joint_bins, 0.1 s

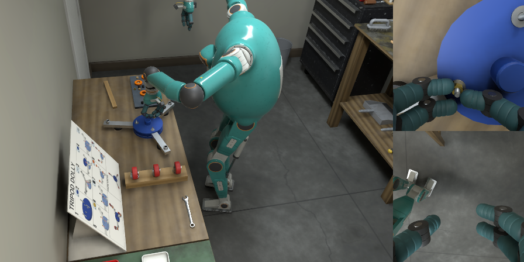R joints 71 97 -41 131 -68 96 -62, 307 -310 210, 0 0 -100, 47 -88 0, 40, tips 0 -29 145, 12 28 146, -12 28 146. L joints 65 84 -65 120 -93 77 96, 374 316 36, 0 -1 -100, 71 70 -1, 4, tips 0 10 131, 12 -12 132, -12 -8 131. Torso joints 482. Base. Camera 47 1694 1187, 6 -75 -66, -99 -13 5

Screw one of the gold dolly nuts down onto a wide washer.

128 128 128 128 128 128 128 80 128 128 128 128 128 128 128 128 128 128 128 128 129 128 128 88 0 128 126 127 128 130 127 128 128 127 128 128 128 128
